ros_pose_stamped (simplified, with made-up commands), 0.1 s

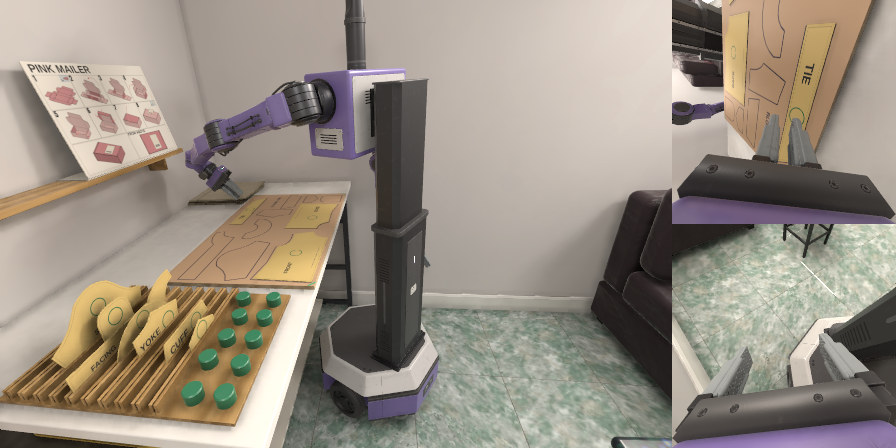R -78 -293 466, -65 14 -75, -1 98 19, 94. L 514 215 887, -61 -35 -71, 61 36 -70, 17. Base. Camera -599 924 1286, 59 -70 -41, -78 -62 -7
right_pose: {position: {x: -0.0783, y: -0.2933, z: 0.4657}, orientation: {x: 0.040, y: -0.934, z: -0.089, w: 0.343}}
right_gripper: {position: 0.0940}
left_pose: {position: {x: 0.5144, y: 0.2154, z: 0.8872}, orientation: {x: -0.459, y: -0.802, z: 0.330, w: 0.191}}
left_gripper: {position: 0.0169}
base: {forward: 0.0000, left: 0.0000, turn_left: 0.000}

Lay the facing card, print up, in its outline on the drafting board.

right_pose: {position: {x: -0.0785, y: -0.2929, z: 0.4659}, orientation: {x: 0.040, y: -0.934, z: -0.089, w: 0.343}}
left_pose: {position: {x: 0.4844, y: 0.2567, z: 0.8907}, orientation: {x: -0.465, y: -0.811, z: 0.308, w: 0.176}}
left_gripper: {position: 0.0110}
base: {forward: 0.0001, left: 0.0000, turn_left: 0.000}
